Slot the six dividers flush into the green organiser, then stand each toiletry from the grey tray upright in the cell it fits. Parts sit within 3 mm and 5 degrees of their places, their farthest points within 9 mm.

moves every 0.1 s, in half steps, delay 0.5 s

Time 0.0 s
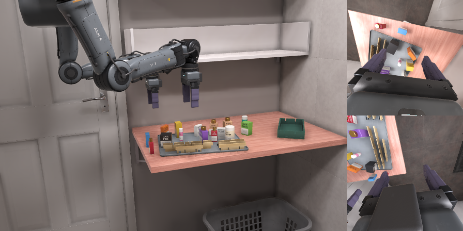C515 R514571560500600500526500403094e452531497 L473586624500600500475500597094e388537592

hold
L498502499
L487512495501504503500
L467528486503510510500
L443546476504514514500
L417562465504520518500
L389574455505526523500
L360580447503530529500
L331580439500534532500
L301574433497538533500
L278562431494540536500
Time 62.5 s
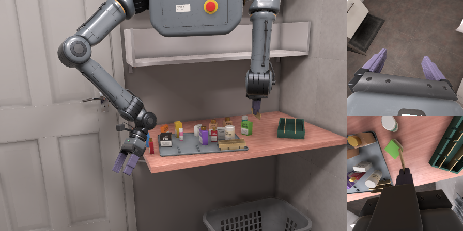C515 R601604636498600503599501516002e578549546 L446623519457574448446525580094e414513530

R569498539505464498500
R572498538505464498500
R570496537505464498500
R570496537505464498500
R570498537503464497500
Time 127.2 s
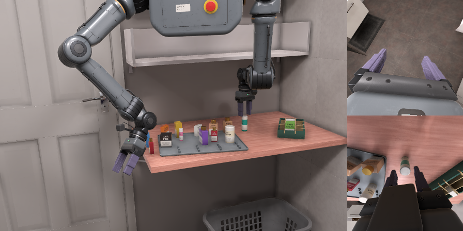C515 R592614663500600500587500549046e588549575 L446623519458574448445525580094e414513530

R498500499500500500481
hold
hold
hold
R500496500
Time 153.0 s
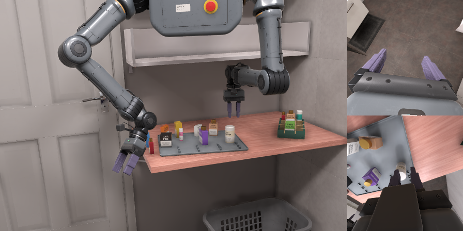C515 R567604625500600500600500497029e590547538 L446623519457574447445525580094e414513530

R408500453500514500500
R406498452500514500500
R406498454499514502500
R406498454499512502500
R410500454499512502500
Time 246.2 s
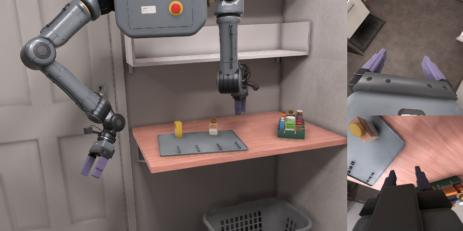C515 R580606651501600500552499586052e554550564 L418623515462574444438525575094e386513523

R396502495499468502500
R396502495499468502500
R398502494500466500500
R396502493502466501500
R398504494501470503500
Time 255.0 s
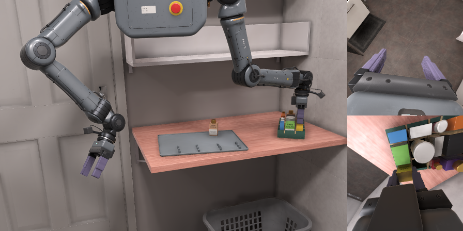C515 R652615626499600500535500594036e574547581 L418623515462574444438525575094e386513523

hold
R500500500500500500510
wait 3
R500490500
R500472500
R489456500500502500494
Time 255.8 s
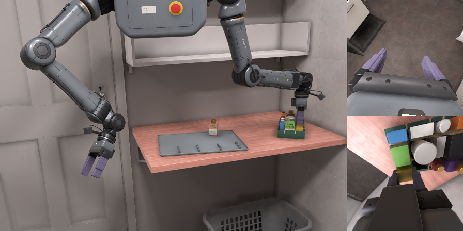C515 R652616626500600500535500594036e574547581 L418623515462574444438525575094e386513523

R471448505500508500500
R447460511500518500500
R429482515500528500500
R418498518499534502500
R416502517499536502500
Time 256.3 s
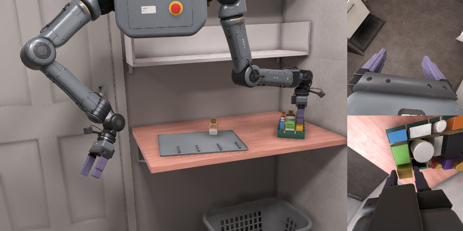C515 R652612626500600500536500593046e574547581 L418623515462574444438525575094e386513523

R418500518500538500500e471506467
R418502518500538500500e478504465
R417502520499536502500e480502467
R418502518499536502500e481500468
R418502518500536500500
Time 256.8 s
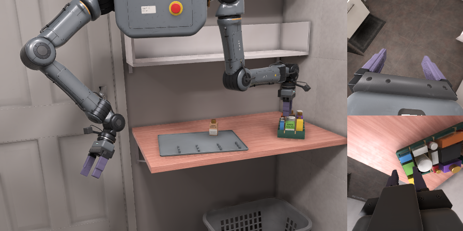C515 R634605630500600500556500583040e564549575 L418623515462574444438525575094e386513523

R416502517500536500500
R416500517499538502500
R418500518499538502500
R418502518500536500500
R417502520500536500500
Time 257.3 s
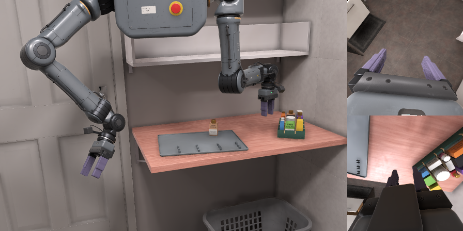C515 R611606635500600500582500558040e557551566 L418623515462574444438525575094e386513523

R417500520499536502500
R418500518499536502500
R418500518500538500500
R418500518500538500500
R417500520502536501500
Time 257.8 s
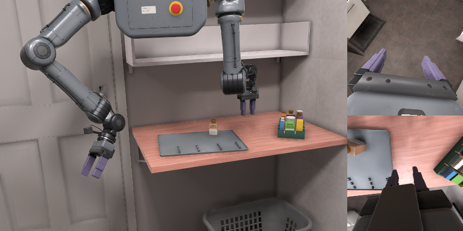C515 R588606639501600500597499526040e557550559 L418623515462574444438525575094e386513523

R415500519501536503500e510500533
R424502516499530502500e506500536
R442502514500520500500
R459504507500510500500
R478506503
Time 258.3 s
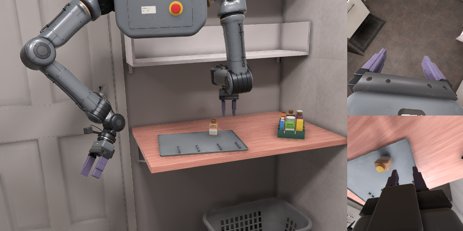C515 R565606644501600500600499490040e562550560 L418623515462574444438525575094e386513523

R493506502
hold
R500502500
hold
hold
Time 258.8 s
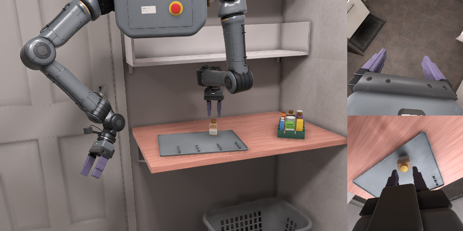C515 R548607648501600500596499471040e563550567 L418623515462574444438525575094e386513523

R500510500
R501520498500502500500
R499528497
R501530498
R500528500
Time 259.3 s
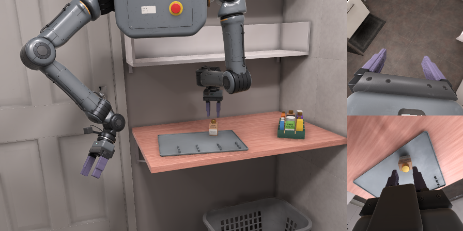C515 R548608648500600500596500471040e561550568 L418623515462574444438525575094e386513523

R500522500
hold
hold
R502500501
R502500501500500500482
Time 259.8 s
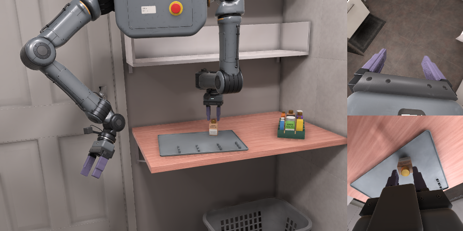C515 R548614648500600500595500470040e553550566 L418623515462574444438525575094e386513523

hold
R500500500
hold
hold
R500500500500500500497
hold
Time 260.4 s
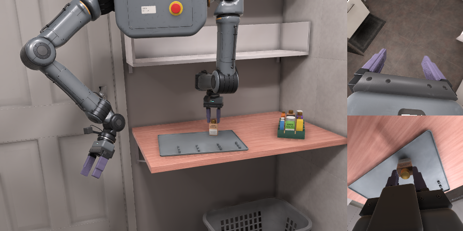C515 R548616648500600500595500470040e549550566 L418623515462574444438525575094e386513523

hold
R500498500
R500482500
R504464499500498500500
R526450498500492500500
R548446496500484500500
R568454494499474502500
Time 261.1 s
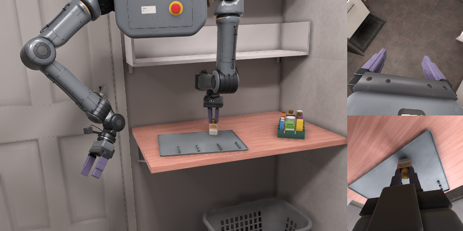C515 R548616648500600500595500470023e549550566 L418623515462574444438525575094e386513523

R581468492499466502500e529494485
R586474492500464500500
R586476490500464500500
R586476490500464500500
R587474492501464498500
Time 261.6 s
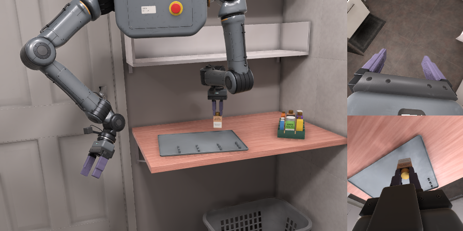C515 R555605647500600500598500479023e563550566 L418623515463574444438525575094e386513522

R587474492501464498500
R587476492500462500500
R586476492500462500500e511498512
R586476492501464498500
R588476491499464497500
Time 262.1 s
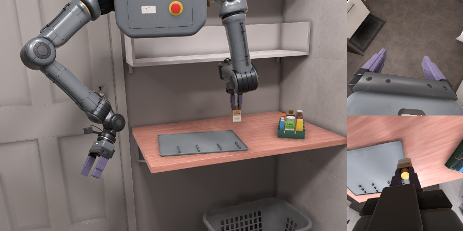C515 R579598645499600500599501513023e568549561 L418623515463574444438525575094e386513523

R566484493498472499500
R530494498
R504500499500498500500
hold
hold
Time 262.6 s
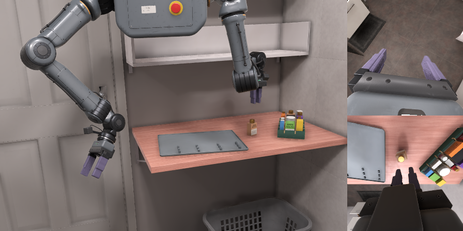C515 R603591642500600500588500547020e569549563 L418623515463574444438525575094e386513523

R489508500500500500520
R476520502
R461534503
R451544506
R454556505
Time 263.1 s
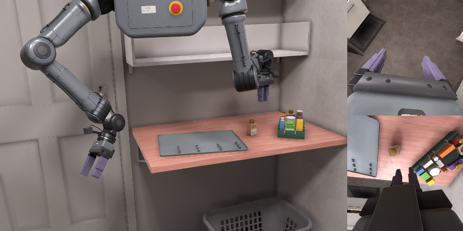C515 R609589642500600500584500555020e570548566 L418623515462574444438525575094e386513523

R465558503
R478548501
R492534499
R498522499
R499512502501500498500
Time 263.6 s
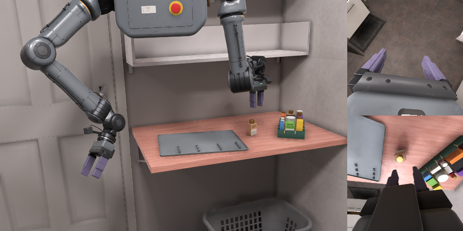C515 R600598643500600500584500555040e565549565 L418623515462574444438525575094e386513523

hold
hold
R501500498
hold
R500502500
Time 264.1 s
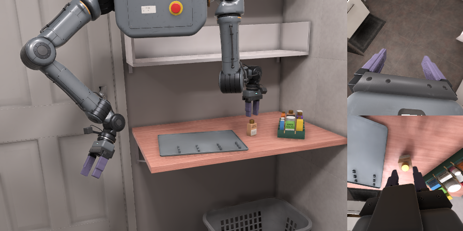C515 R596608643500600500584500555040e557550566 L418623515462574444438525575094e386513523

R502510501
R500520500500498500500
R498528499
R500532500
R502528501
R500520500
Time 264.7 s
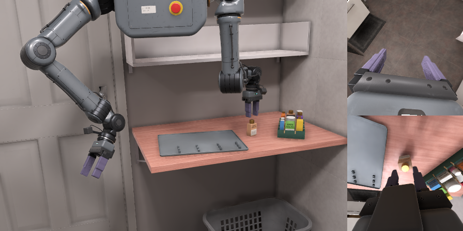C515 R596609643500600500584500554040e556550566 L418623515462574444438525575094e386513523

R500510500500500500500
hold
hold
R500500500500500500480
hold
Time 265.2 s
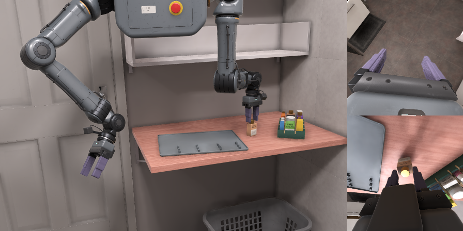C515 R596616643500600500583500555040e551550569 L418623515462574444438525575094e386513523

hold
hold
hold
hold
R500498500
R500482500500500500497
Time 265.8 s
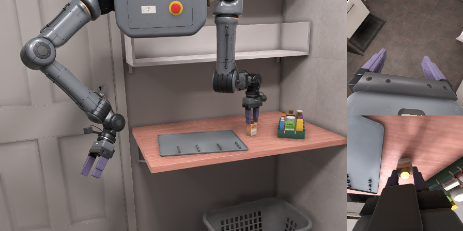C515 R597617643500600500583500555038e551550570 L418623515462574444438525575094e386513523

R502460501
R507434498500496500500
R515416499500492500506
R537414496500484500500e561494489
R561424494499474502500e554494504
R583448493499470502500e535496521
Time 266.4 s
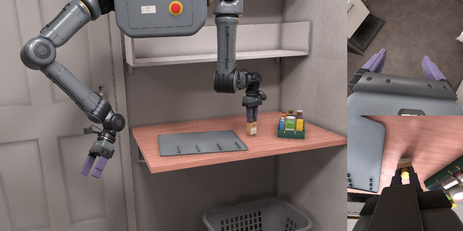C515 R596615643500600500583500555023e551550569 L418623515462574444438525575094e386513523

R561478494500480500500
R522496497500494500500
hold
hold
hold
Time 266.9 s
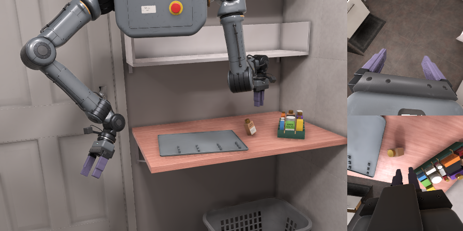C515 R607594642500600500574500568020e565549565 L418623515463574444438525575094e386513523

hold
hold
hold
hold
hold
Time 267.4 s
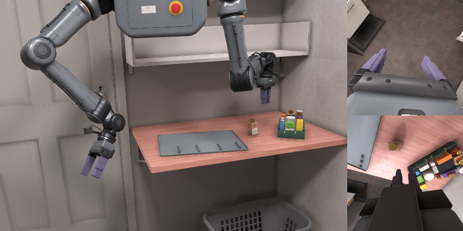C515 R612592641500600500570500572020e567549567 L418623515462574444438525575094e386513523

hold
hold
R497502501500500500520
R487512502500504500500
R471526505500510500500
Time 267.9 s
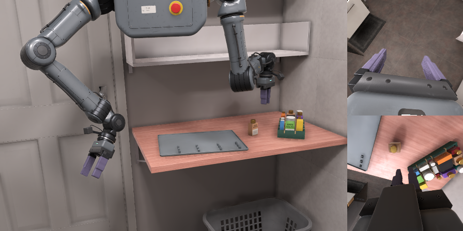C515 R612592641500600500570500571020e567549567 L418623515462574444438525575094e386513523

R451544508500518500500
R441554511500524500500
R451552508500522500500
R468544506500516500500
R486530504500508500500
R495516502
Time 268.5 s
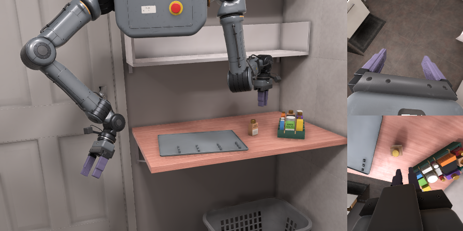C515 R608596642500600500574500568027e565549567 L418623515462574444438525575094e386513523

R500506500
R500502500
hold
hold
hold
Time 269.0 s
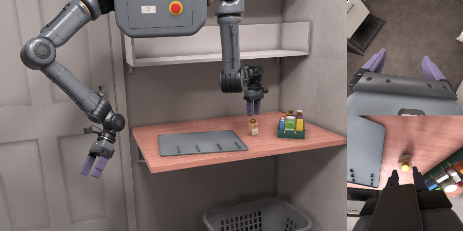C515 R598608644500600500583500556040e558550568 L418623515462574444438525575094e386513523

R500516500
R502532501
R500534500
R500528500
R501522498
R498516499
R500508500
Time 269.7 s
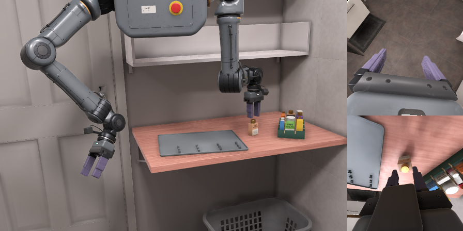C515 R598611644500600500583500556040e556550568 L418623515462574444438525575094e386513523

hold
hold
R500498500500498500478
hold
R500500500500500500500
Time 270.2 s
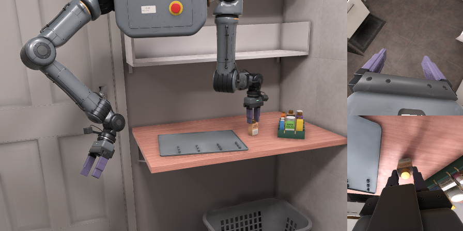C515 R598617644500600500583500556040e551550571 L418623515462574444438525575094e386513523

hold
hold
hold
R500500500500500500493
R500500500500500500504
R500498500
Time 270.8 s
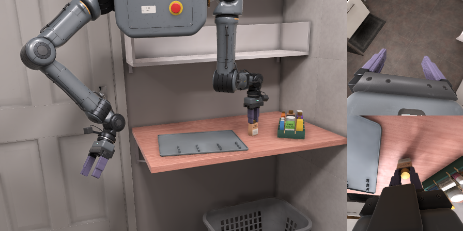C515 R598617644500600500582500557023e551550571 L418623515462574444438525575094e386513523

R500494500
R500492500
R502490501
R500490500
R500492500
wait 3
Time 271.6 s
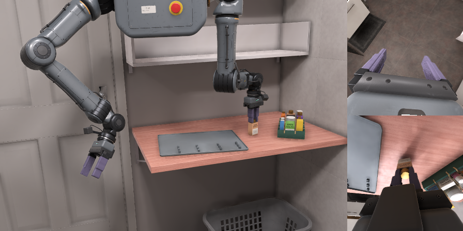C515 R598616644500600500582500557023e552550571 L418623515462574444438525575094e386513523

R500482500
R502462501
R509438499500494500500
R520422498500488500500
R544422494500482500500e555494494
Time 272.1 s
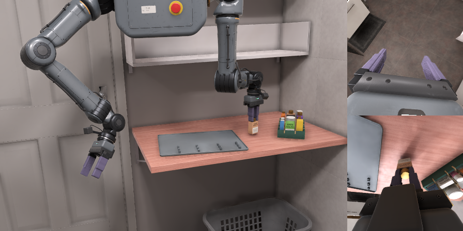C515 R598615644500600500583500556023e553550570 L418623515462574444438525575094e386513523

R566432493499476502500e548494508
R584452491499472502500e533496522
R595474489500472500500e523496531
R599486488500472500500e523494538
R601490489501472498500e529492540
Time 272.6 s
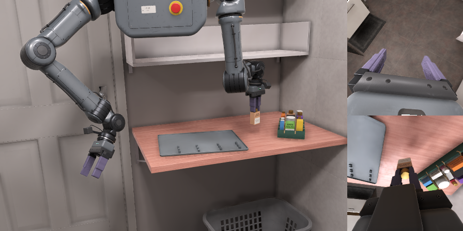C515 R602600643501600500579500562023e561550566 L418623515462574444438525575094e386513523

R603492489501472498500
R601492489501472498500
R597490489501472498500
R588492491500474500500
R566502493500482500500
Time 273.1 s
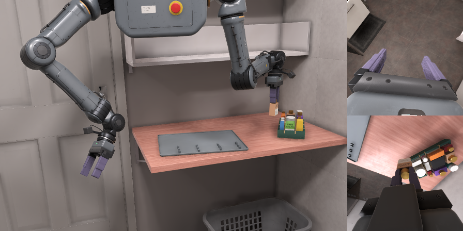C515 R626591640499600500560501580023e570548572 L418623515462574444438525575094e386513523

R542512496501490498500
R518516498
R506512500
R500506500
hold
